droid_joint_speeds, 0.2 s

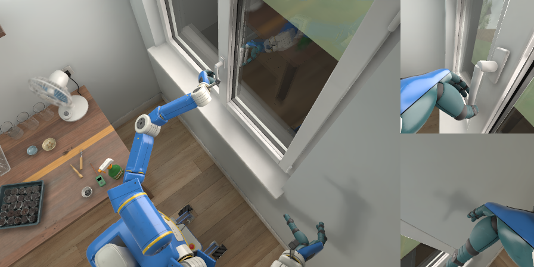R joints 127 94 -60 84 -83 98 -74, 474 -356 1503, 60 64 -49, 57 -77 -30, 96, tips 15 -12 123, 21 106 124, 4 106 125. L joints 86 59 -44 75 34 -95 120, 753 358 1280, 76 -7 -64, -9 -100 0, 32, tips 15 -24 124, 21 -70 125, 4 -72 125. Torso joints 569. Base. Camera 197 -270 2450, 23 35 -91, 75 -66 -7

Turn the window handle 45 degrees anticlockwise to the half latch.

[0.00, 0.00, 0.00, 0.00, 0.00, 0.00, 0.00, 0.00, 0.000, 0.000, 0.000, 0.000, 0.000, 0.000, 0.000, 0.000, 0.000, 0.01, -0.03, -0.01, -0.02, -0.02, 0.00, 0.01, 0.74, 0.001, -0.010, -0.001, 0.000, 0.007, 0.000, 0.000, 0.014, 0.000, 0.000, 0.000, 0.000, 0.00]
